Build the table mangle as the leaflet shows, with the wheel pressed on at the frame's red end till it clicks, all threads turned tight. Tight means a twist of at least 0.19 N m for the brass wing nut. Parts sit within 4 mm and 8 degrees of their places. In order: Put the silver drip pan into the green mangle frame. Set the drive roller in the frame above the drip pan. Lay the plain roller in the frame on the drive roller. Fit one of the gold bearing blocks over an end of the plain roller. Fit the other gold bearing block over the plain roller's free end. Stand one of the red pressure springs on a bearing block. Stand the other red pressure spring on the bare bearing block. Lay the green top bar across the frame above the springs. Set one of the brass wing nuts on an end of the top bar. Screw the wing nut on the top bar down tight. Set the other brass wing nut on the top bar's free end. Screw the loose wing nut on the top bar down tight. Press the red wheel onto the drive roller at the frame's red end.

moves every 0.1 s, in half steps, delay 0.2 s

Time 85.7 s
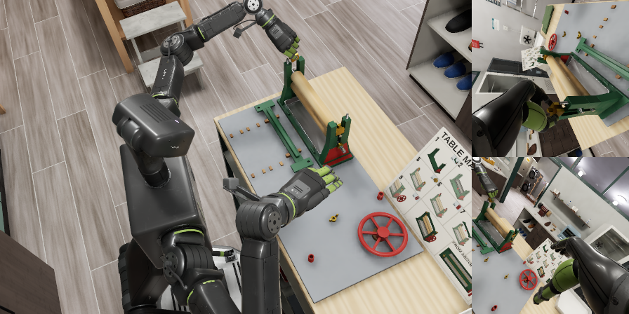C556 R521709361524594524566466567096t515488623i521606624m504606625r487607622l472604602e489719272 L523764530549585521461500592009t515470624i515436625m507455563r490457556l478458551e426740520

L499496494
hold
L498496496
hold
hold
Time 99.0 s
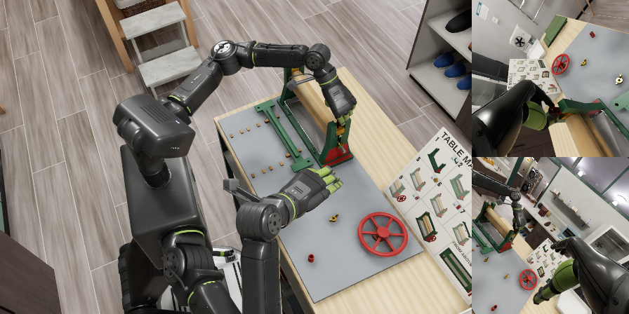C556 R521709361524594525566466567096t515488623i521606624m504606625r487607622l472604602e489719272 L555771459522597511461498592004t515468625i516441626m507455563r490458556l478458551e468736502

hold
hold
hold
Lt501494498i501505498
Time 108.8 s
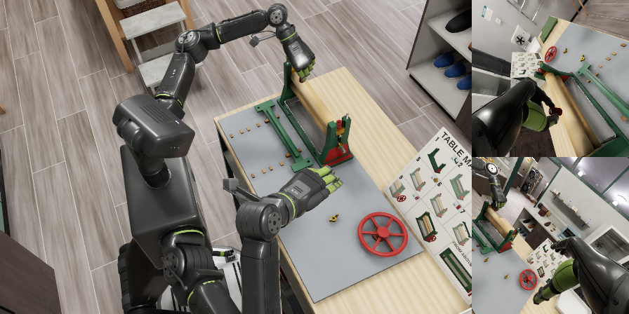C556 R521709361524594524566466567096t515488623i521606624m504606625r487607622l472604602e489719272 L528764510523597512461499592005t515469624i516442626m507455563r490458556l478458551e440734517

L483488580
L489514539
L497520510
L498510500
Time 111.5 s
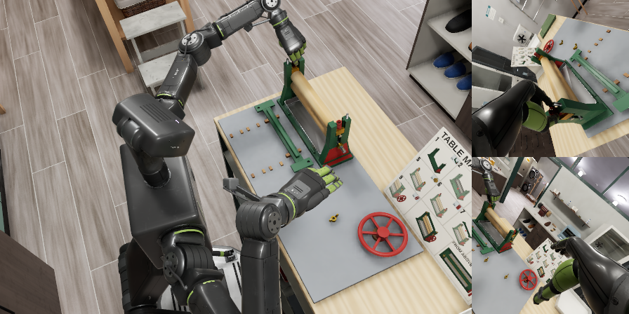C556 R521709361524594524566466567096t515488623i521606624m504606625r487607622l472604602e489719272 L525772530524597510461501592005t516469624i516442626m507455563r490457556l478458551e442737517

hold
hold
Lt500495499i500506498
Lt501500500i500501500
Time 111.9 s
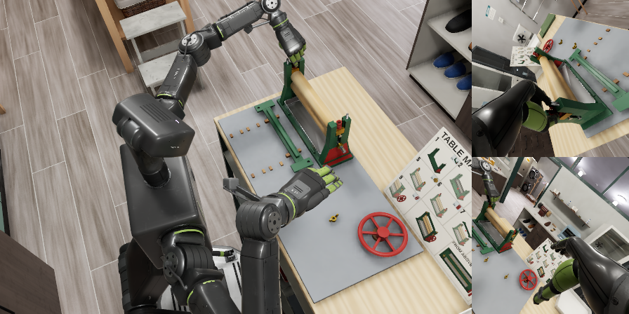C556 R521709361524594524566466567096t515488623i521606624m504606625r487607622l472604602e489719272 L525773530524597510461501592005t516469624i516442626m507455563r490457556l478458551e441737517

Lt500502500i500498500
Lt500504500i500496500
Lt499508500i499489499m500500502r500501502l500501501
Lm500503504r500501504l500500503
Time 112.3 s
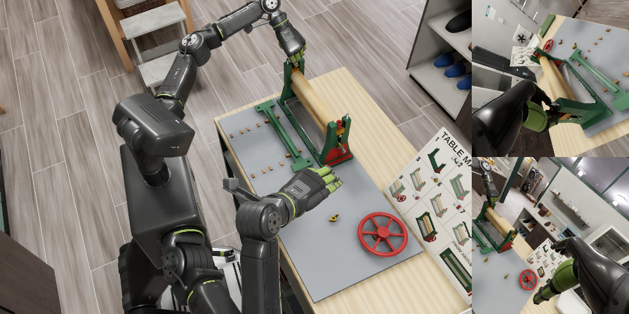C556 R521709361524594524566466567096t515488623i521606624m504606625r487607622l472604602e489719272 L525773530524597510461501592010t516472624i516439626m507455563r490457556l478458551e441737517

Lt499501500i499494499m500501507l500501503
Li500499500m500500506r500501506l501502506
Li500501500m499499506r500501505
Lm499500505r500501505l500500503
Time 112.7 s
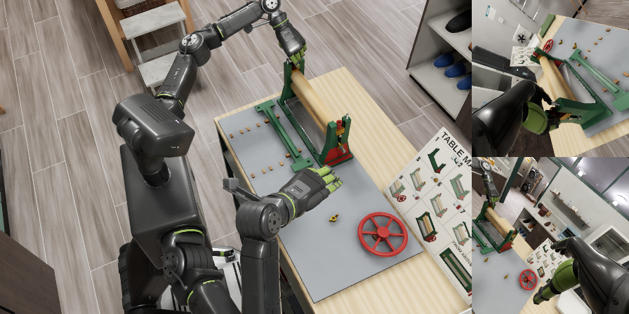C556 R521709361524594524566466567096t515488623i521606624m504606625r487607622l472604602e489719272 L525773530524597510461501592017t515476624i515431625m507457569r490459561l478460555e441737517

Lm500500502r500500502l500500502
Lm500500502r500500501
Lr500500501
Rm500499500
Ri498500500m500485500r500492501l500499501
Ri496500500m500453485r500462496l502480507
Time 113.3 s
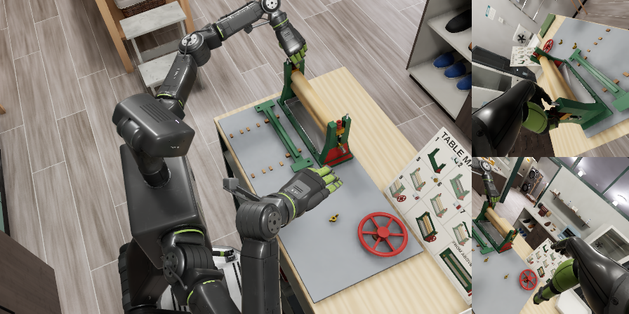C556 R521709361524594524566466567096t515488623i521606624m504606625r487607622l472604602e489719272 L525773530524597510461501592016t515475624i515431625m506457574r490460566l478461559e441737517

Ri495500500m501445465r502437471l505448498
Rm502459453r502448450l507438471
Ri498500500m502483465r502475452l505460452
Rr501496474l502487464
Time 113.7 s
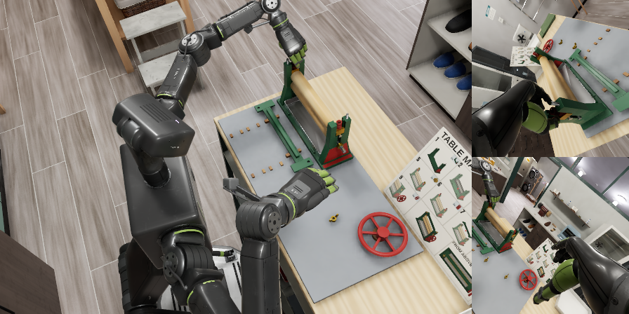C556 R521709361524594524566466567073t515488623i516604624m505548591r489544593l477551599e489719272 L525773530524597510461501592016t515475624i515431625m506457574r490460566l478461559e441737517

Rl500501483
hold
R499508508t500511501i500489501r500500499l500501497 L498482498t500501500i500499500
R498526526500502504500 L496456496500498500500
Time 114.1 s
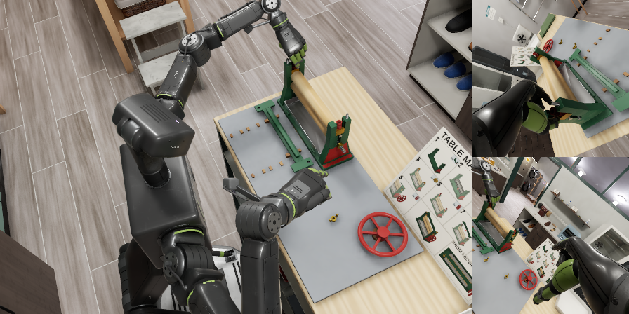C556 R521709361524594524566466567071t515488623i515605624m506543575r490540567l478539562e489719272 L525773530524597510461501592016t515475624i515431625m506457574r490460566l478461559e441737517

R498546546501504508500t500514501i500486501 L489450493496490502500e490478499
R499560562503506508500t500512500i500487500 L477466488493476507500i500501500
R498566572503508510500t500513500i500487500 L466484483491468509500i500501500
R497568577503508510500t500512500i500488500 L462498483491466509500
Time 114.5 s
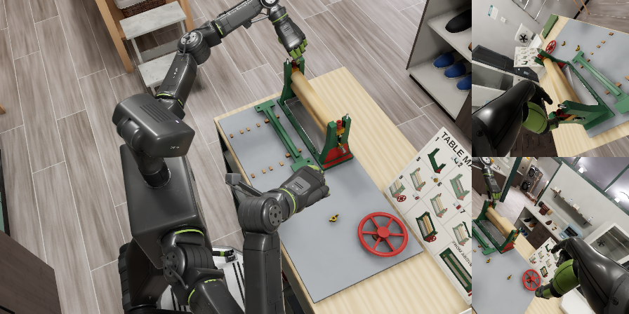C556 R521717369521595524569468565050t515501624i515591625m506543575r490540567l478539560e493718276 L523765529522597509455502589017t515476624i515430625m506457574r490460566l478461559e438734517

R496568575503506510500t500512500i500488500e540482547 L464506483491466509500
R498570572503506510500t500510500i500489500 L466508481489466509500
R500570570503506510500t500509500i500495500 L468508481489466509500
R500570572503506510500t500498500 L468510481489466511500
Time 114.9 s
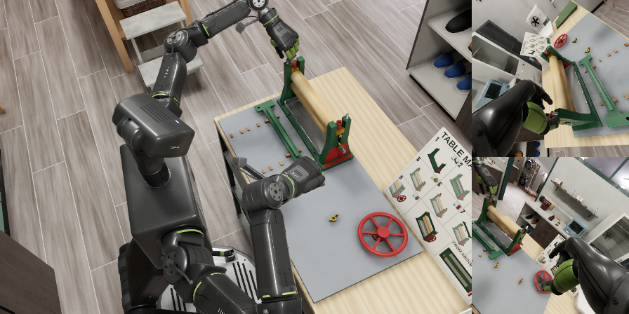C556 R521733386515596525575473561027t515517625i515574625m506543575r490540567l478539560e502714286 L515766525513599507433504574017t515476624i515431625m506457574r490460566l478461559e426736520

R500568570503508510500t501508498i501488497m500500498r500501498l501500499 L468512483489466509500
R500568572503508510500t500503500i500498500m500501500r500500499l501500500 L470514483489466509500
R498568572503506510500t500510498i500492498m500500499r500500499l500500499e541506583 L472520482489466507500
R498568570503506510500t499499501i499505502m500500501r500500501l500500501 L477524484489466507500
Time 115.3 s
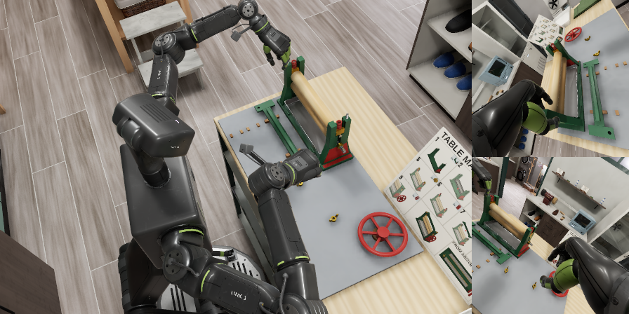C556 R521751405508596526580479556014t516525624i516564624m506543573r490540565l479539559e514714303 L508769521504600500414503551017t515476624i515431625m506457574r490460566l478461559e415739520

R500568570503508510500i499504501 L479530484486466505500
R500568572503508510500 L482534483486466505500
R500568574503506510500t500499500 L485540487486466503500
R500568572503506510500 L489548489488466501500
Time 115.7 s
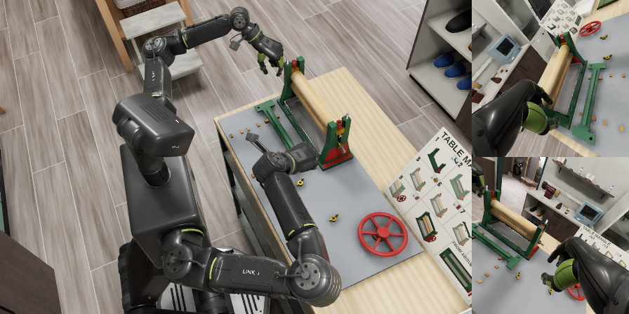C556 R521764420502596527584484552016t515525624i515569626m506543574r490540566l479539560e521719322 L503775518501600492405503530017t515476624i515431625m506457574r490460566l478461559e407742520

R500568572503508508500 L493552489488466501500
R500568572503508508500 L495554486486466501500
R500568570503508510500 L495556488486466499500
R500568570503508510500 L495556488486466499500
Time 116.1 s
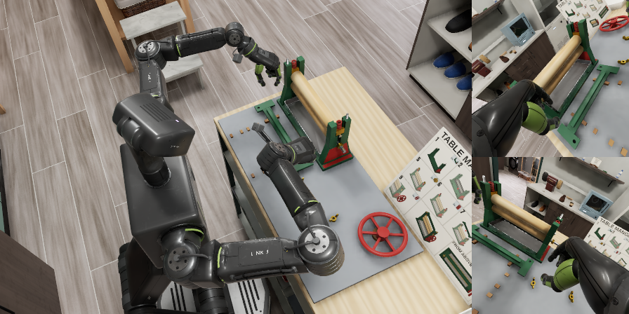C556 R521782439496596528588490547017t515524624i515569625m506543574r490540566l479539560e525728341 L501788515503598481400503500017t515476624i515431625m506457574r490460566l478461559e401744519

R502566572503506510500 L495556488486466499500
R502568572503506510500 L495556488488466499500
R502560564505506508500 L495550488488470499500
R501548554503506506500e482556552 L495542488490474499500e498502500
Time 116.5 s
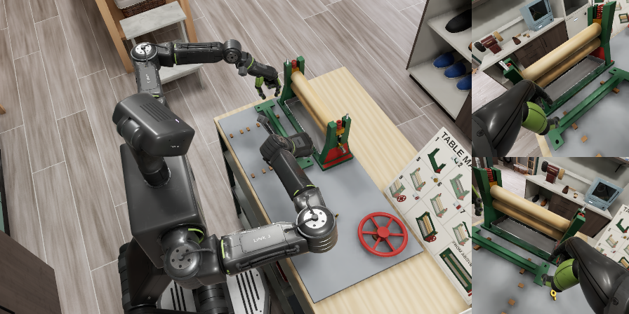C556 R521798456489595530591497542017t515524624i515569625m506543574r490540566l479539560e524740357 L501801513509596473404502474017t515476624i515431625m506457574r490460566l478461559e397745518

R501532534502504504500e487550533 L495526492494482501500e502502500
R501512510502502502500e493526513 L497508494e504502500
Le504502500
L500496496500500500500
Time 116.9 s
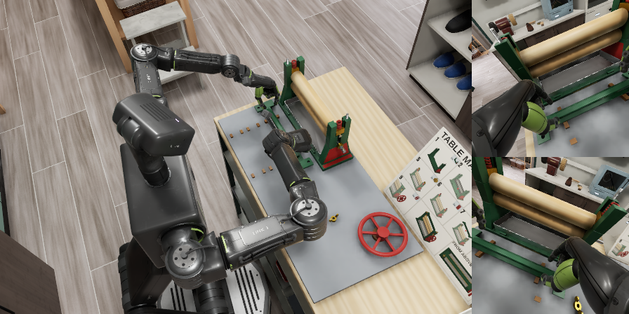C556 R521806465486594531592500540017t515524624i515569625m506543574r490540566l479539560e521749364 L500808512513594469408500461017t515476624i515431625m506457574r490460566l478461559e397745518

hold
hold
hold
hold
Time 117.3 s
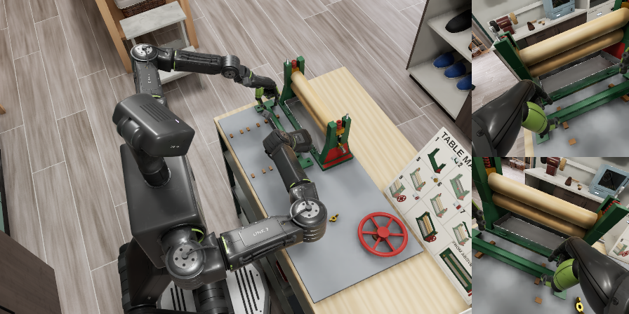C556 R521806464487594532592500539017t515524624i515569625m506543574r490540566l479539560e521749364 L500808512513594469408500461017t515476624i515431625m506457574r490460566l478461559e397745518

hold
R499498494
hold
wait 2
R502520498e496528502 L499520494
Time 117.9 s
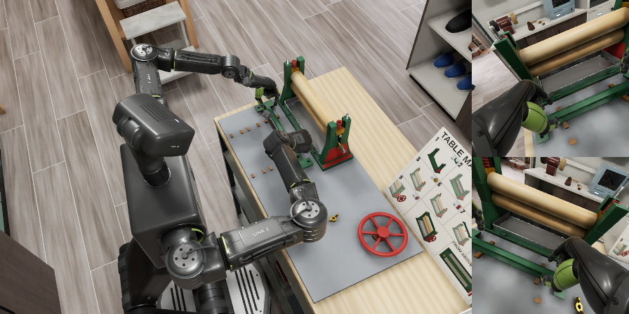C556 R521806464487594532592500539017t515524624i515569625m506543574r490540566l479539560e521749364 L500808512513594469408500461017t515476624i515431625m506457574r490460566l478461559e397745518

R504540498e494552499 L499540492
R504546498e492558497 L499542494
R502536498e490554499 L500534496
R498520496e492534501 L498518496
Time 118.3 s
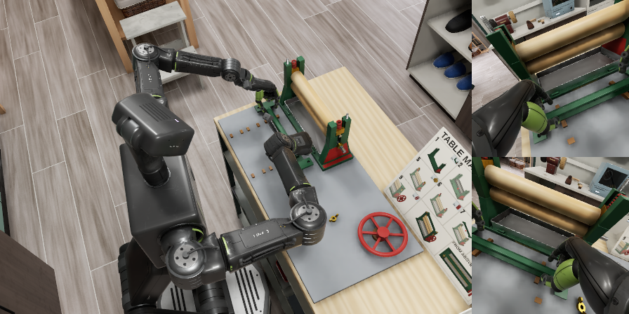C556 R522812464486594531592500539017t515524624i515569625m506543574r490540566l479539560e520758363 L500814511513594468408500461017t515476624i515431625m506457574r490460566l478461559e399745518

hold
hold
hold
R500498498t500505500i500495500 Lt500495500i500505500
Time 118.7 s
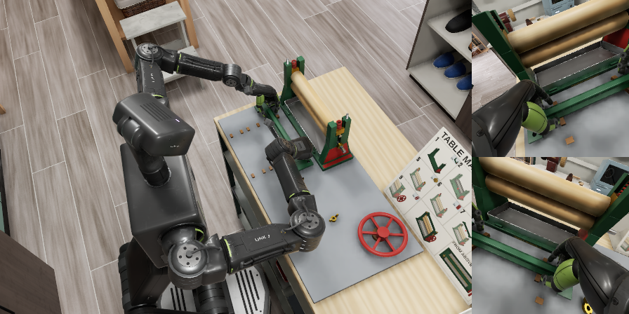C556 R522816464487594531592500539017t515524624i515569625m506543574r490540566l479539560e519762363 L500818511513594469408500461017t515476624i515431625m506457574r490460566l478461559e400745518

hold
Rt500505500i500494500 Li500505500
Rt500504500i500494500 Lt500496500i500505500
Rt500504500i501494500 Lt500496500i500505500
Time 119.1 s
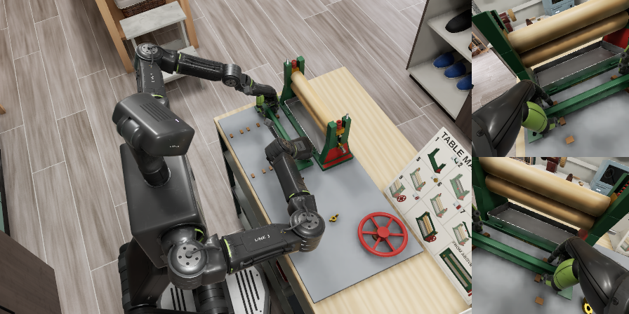C556 R522817464487594531592500539011t515529624i515565626m506543574r490540566l479539560e519762363 L500818511513594469408500461011t515472624i515435626m506457574r490460566l478461559e400745518

Rt500504500i501494500 Lt500496500i501506500
Rt500504500i501494500 Lt500496500i501506500
Rt500502500i500499499 Lt499496500i500504500
Rt501507498i501491497m500500499r500500499l500500499 Lt500495499i500506498l501500500
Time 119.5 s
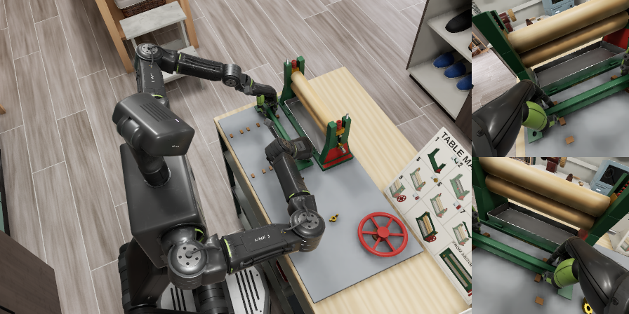C556 R522816464487594531592500539004t515533624i516559626m506543574r490540566l479539560e519762363 L500818511513594469408500461004t515468624i516440626m506457574r490460566l478461559e400745518

Rt502515495i503484494m500500497r500500497l500500497 Lt501488496i502513495m500500497r500500497l501500498
Rt502521492i504478491l501500497 Lt502480492i504520491
Rm500500497r500500497 Lt502480492i504521491m500500497r500500497l501500497
Rt502521492i503478491m500500497r500500497l501501497 Lt502479492i503522491m500500497r500500497
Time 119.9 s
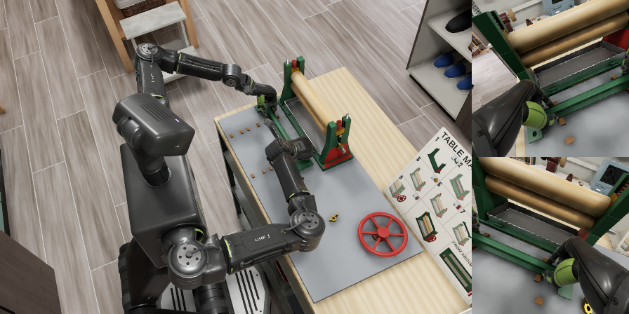C556 R522817464487594531592500539001t515534624i517558626m506543572r490540564l479539558e519762363 L500818511513594469408500461001t515466624i516442626m506457572r490460564l479461558e400745518

Rm500500497 L500496496m500500497l501500498
Rm500500497r500500497l500500498 Lm500500497r500500497l500500498
Rm500500497r500500497l500500498 Lm500500497l500500498
Li498522490m500500497r500499497l500500498
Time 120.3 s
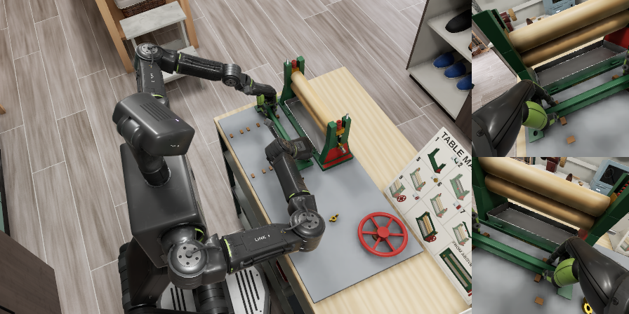C556 R522817464487594531592500539001t515534624i517557626m507543568r490540561l479540555e519762363 L500818511513594469408500461001t517466624i522443626m506457569r490460561l479461555e400745518

R498494498m500500497r500501497l500501498 L499494494
R498482498 L500482496500500500500t501479492m500500497r500499497l500499498
R498466498 L498466500
R500446496m500501498r500501499l500501499 L498446500
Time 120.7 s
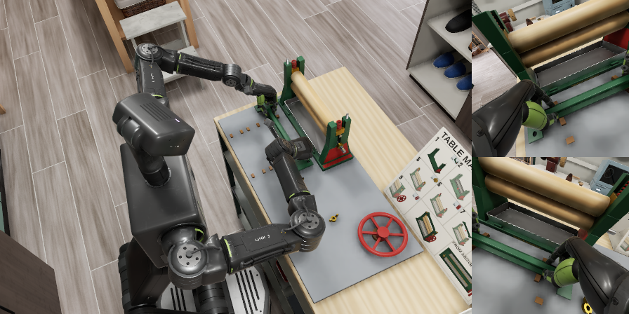C556 R522816464487594531592500539001t516534624i517557626m507544565r490541557l478541552e520762363 L500817511513594469408499461001t515466624i517443626m506457565r490459558l479460553e400745518

R501428494 L500426498t504479492i503521491m500499499r500499499l500499499
R507412491 L504410496
R511404491m500501499r499501499l500500499 L508402495
R511400493 L509398493i500522490m500499499r499499499l500499500
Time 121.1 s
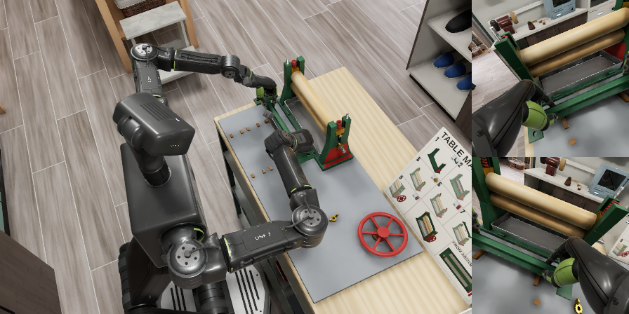C556 R523799463487594532592500539002t516534624i518557626m507545563r490542557l478542551e521754362 L501800511513594469408500460001t518466624i521443626m506456563r490458556l478459551e396744517

R512398495 L509396493
R512398495498500498500 L510398495
R511398493e496452504 L510398497t504479492i504521491
R513400493 L510398497
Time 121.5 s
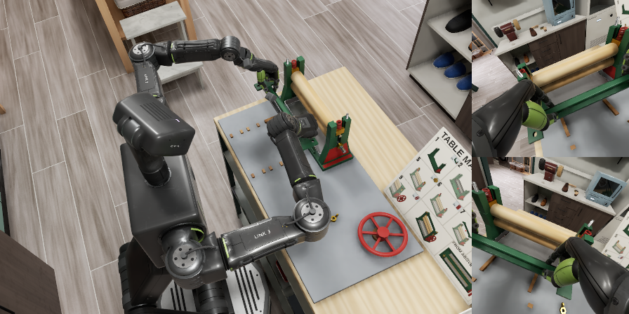C556 R526780463487594531592500539002t516534624i518557626m507545562r490542556l478542551e522741362 L504781510513594469408500461002t516466624i516443626m506455562r490457556l478458551e398743518

R518404494 L514402497
R536422501 L535420505e551478506
R555444511e487456513 L556442515e563470507
R570472520e483460518 L568468522
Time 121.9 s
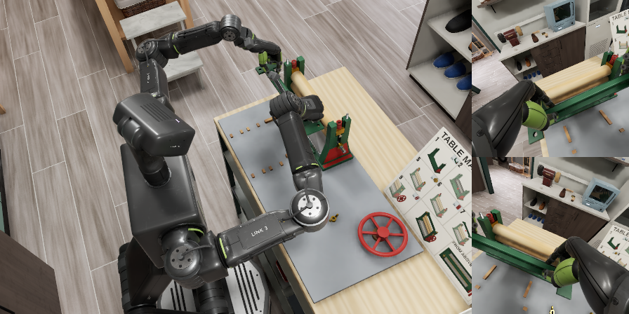C556 R532759464487594530592500539002t516534624i518557626m507545562r490542556l478542551e521731363 L510760511513594469408500461002t516466624i517443626m506455562r489457556l478458551e407741520

R572492522e480468526 L570488522
R564498519e482482528 L562498521
R549498514e485496529 L548500516
R535498509502500498500 L531498511
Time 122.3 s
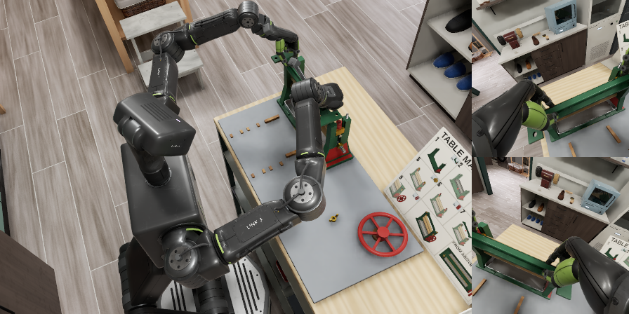C556 R546757468486594530592501539002t516534624i518557626m507545562r490542556l478542551e517724368 L524758516512594469408499461002t516466624i517443626m506455562r489457556l478458551e422736520

R522500504 L519498506
R510500501 L508496501
hold
hold
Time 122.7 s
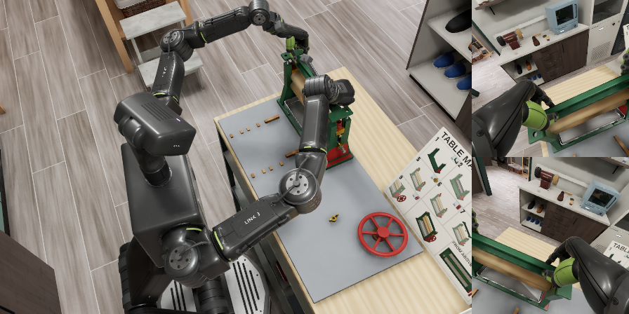C556 R551758471487594531592500539002t516534624i518558626m507545562r490542556l478542551e516725371 L529759518513594469408499461002t516466624i517443626m506455562r489457556l478458551e427735520

R499496494 L498494496
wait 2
L498494498500500498500
Rt502520492r500501500
hold
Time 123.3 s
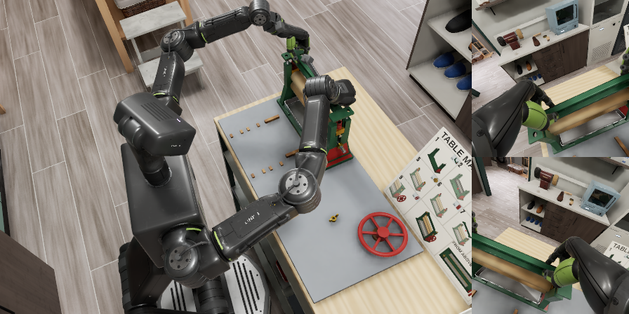C556 R552758471487594531592500539002t516534624i518558626m507545562r490542556l478542551e516725371 L529759518513594469408500461002t516466624i517443626m506455562r489457556l478458551e427735520

hold
hold
R495498494502502496500 L498498496502502496500
R493500493501504494500 L500502498501502494500
R493498493502502496500 L500500498501502494500
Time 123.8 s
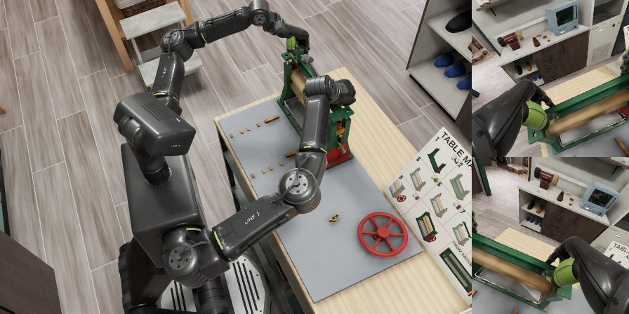C556 R551759471489594531592498538002t516534624i518557626m507545562r490543556l478542551e516725371 L530760518515594469408502461002t516466624i517443626m506455562r489457556l478458551e426735520

hold
L498494496500500500500
hold
hold
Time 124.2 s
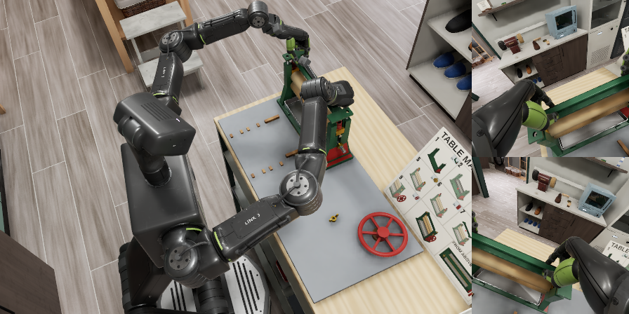C556 R551759470490594532593497538002t516534624i518557626m507545562r490543556l478542551e516725370 L530760518516594469408503462002t516466624i517443626m506455562r489457556l478458551e425736520

R497502494 L498500496
R497508494 L496508496
R499516494 L496516496
R499518494 L498520496
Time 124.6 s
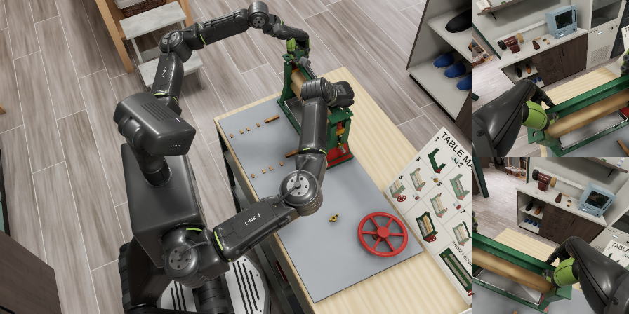C556 R551760470490594532593497538002t516534624i518557626m507545562r490543556l478542551e517726370 L530762518516594469408503462002t516466624i517443626m506455562r489457556l478458551e425736520

R497516494 L498518496
R498512496 L498510498
L498502498
hold
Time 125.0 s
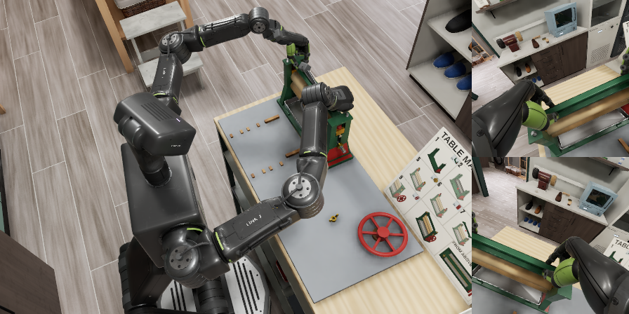C556 R551765470490594532593497538002t516534624i518557626m507545562r490543556l478542551e517728369 L530766518516594469408503462002t516466624i517443626m506455562r489457556l478458551e424738520

R497496494500500498500
hold
hold
R498498496t501510497i500488496 L498498496t501489497i501511496
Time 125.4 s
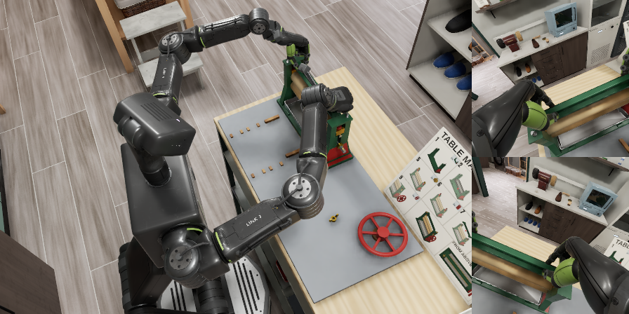C556 R551765470491594532593496538002t517534624i518558626m507545562r490543556l478542551e517728369 L530767518516594469408504462002t516466624i517443626m506455562r489457556l478458551e424738520

Rt499500500i500499500 Lt499500500i500501500
Rt500498500i500502500 Lt500502500i500498500
Rt500496500i501504500 Lt500504500i500496500
R498498496t500490500i500511499m500500502r500499502l500499501 Lt500510500i499489499m500500502r500501502l500501501
Rt499490500i498511499m500499506r500500504l501498505 Lt500512500i499489499m500503504r501503503l501502505
Rt499495500i498507499r500499504l501499504 Lt499506500i499493500m500501505r500502506l500501503
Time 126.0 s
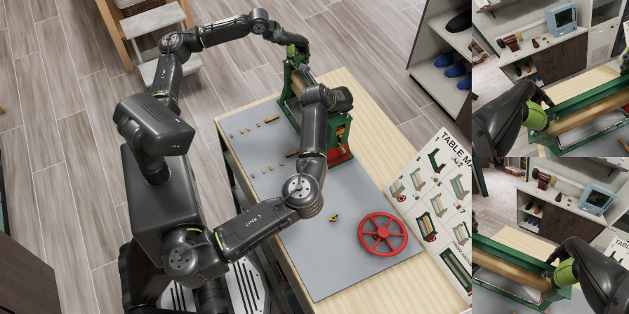C556 R551765470491594532593496538010t516529624i517563626m507545563r490543556l478541551e517728369 L530767518516594469408503462010t516471624i516437626m506455563r490458556l478458551e424738520

Rm500500506r500498506l501498504 Lt499501500m500502508r500501504l501501505
Ri499499500m500500506r500498505l500499504 Li500501500m500500506r500500503l501501504
Rm500499505r500499504l500499504 Lm500500505r500500502
Rm500500502 Lt500499500r500500502l500501502
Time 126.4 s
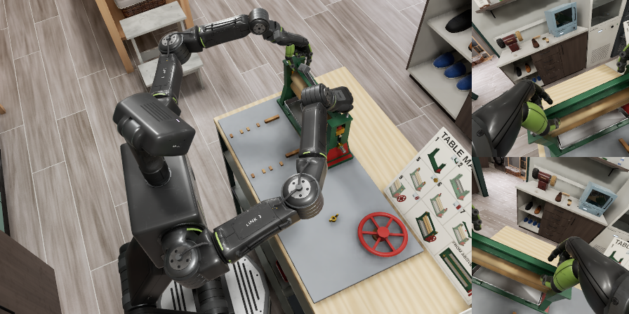C556 R551765470491594532593496538018t515524624i515570625m507544570r490541562l479539556e517728369 L530767518516594469408503462018t515477624i515430626m506457570r490460562l478460556e424738520

Rm500500502r500500502 Lm500499502r500500502
Lr500500502l500500501
R499484492 L494484501r500500502
R500458482 L491460509
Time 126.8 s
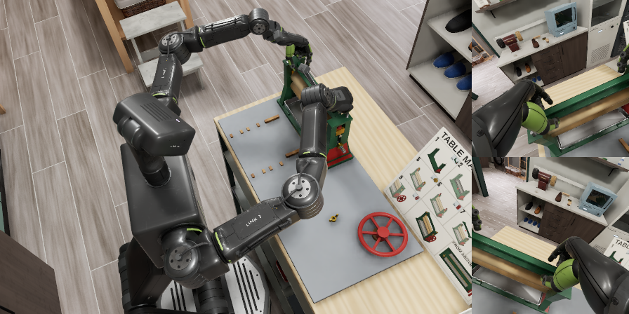C556 R551765470491594532593496538018t515524624i515569625m507544574r490540566l478539559e517728369 L530767518516594469408503462017t515476624i515431625m506456574r490460565l478461559e424738520

R497442460500498500500 L480456496502506500500
R488442433498494498500 L463476463506516501500
R480450411494492497500 L454500438508524501500
R471462400492490497500 L455522422510528503500
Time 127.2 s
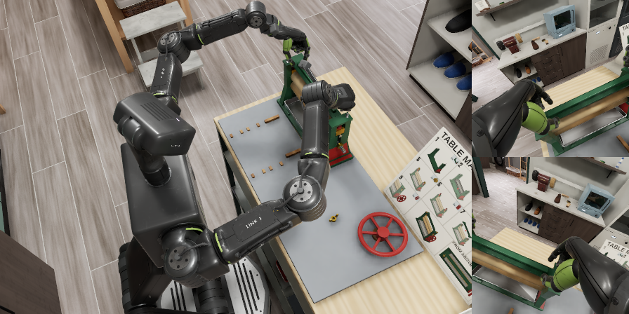C556 R551755462491595531592496540017t515524624i515569625m507544574r490540566l478539559e519722361 L525760517514594470406504467017t515476624i515431625m506456574r490460566l478461559e422737520

R469472396492488497500 L462538415510530503500
R469476396492488497500 L475546416508530501500
R469476398490488497500 L487550417508530501500
R469474398490488497500 L497552414510530501500e516496499
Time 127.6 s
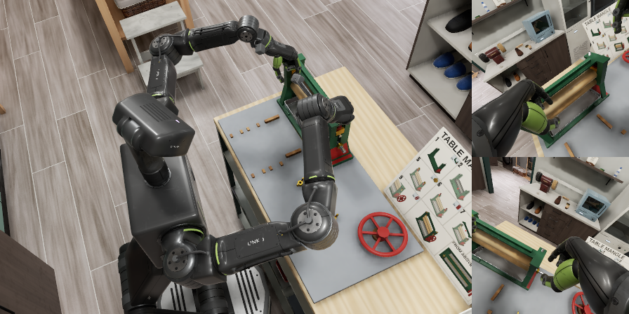C556 R545748440492597525588495547017t515524624i515569625m507544574r490540566l478539559e522717340 L517768499507597475401504489017t515476624i515431625m506456574r490460566l478461559e416740520

R469476396490488497500 L504554413510530499500e528496500
R469474396490488497500 L509552415510530497500
R467474396490488497500 L508554413510532499500
R467474398492490497500 L509552415510530497500
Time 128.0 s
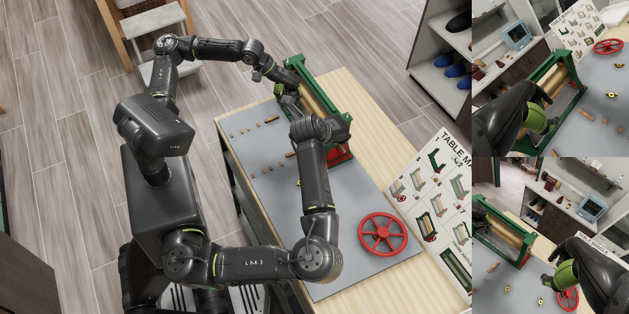C556 R538743418494598517584496555017t515524624i515569625m507544574r490540566l478539559e520715320 L517780481502598482401505513017t515476624i515431625m506456574r490460566l478461559e421740520

R469476398492490497500 L509554415510530497500
R469474396490488497500 L508554413510530497500
R469474396490488497500 L509554415510530497500
R467474398490488497500 L509554415510530499500
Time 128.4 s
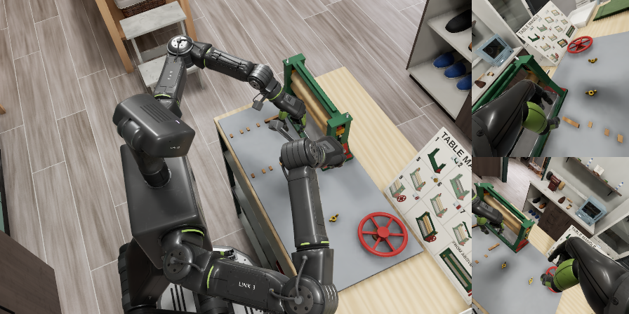C556 R531737392496599510578497562017t515524624i515569625m507544574r490540566l478539559e514716302 L520794460500599490408504539017t515476624i515431625m506456574r490460566l478461559e434742519

R467474398490488497500e454506428 L509554415510530499500e576510477
R469474398492488497500 L509554417510528497500e578512469
R472478408492490497500 L508546425508526497500
R475482424492492497500 L504540435506522497500
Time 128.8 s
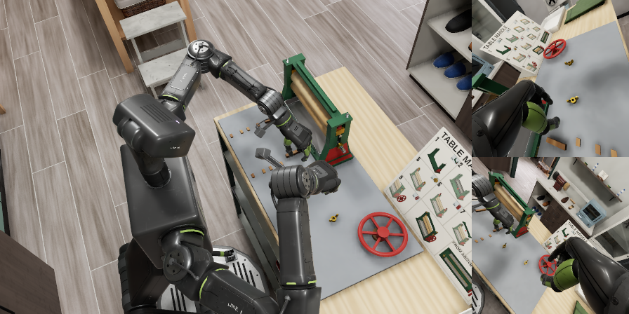C556 R525732373499600504573498568017t515524624i515569625m507544574r490540566l478539559e503718285 L522805444499600497418501557017t515476624i515431625m506456574r490460566l478461559e450744514

R484486451494494499500 L502524460504514498500
R490492481 L501510486
R496496498
hold
